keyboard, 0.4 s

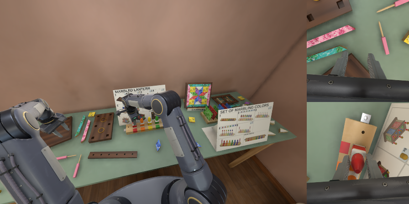R -150 641 476, 0 100 0, -52 0 86, 33. L -562 574 346, 0 100 0, -25 0 -97, 40. Base. Camera 733, 0 67 74, 100 0 0

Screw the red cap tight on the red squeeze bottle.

R> q48
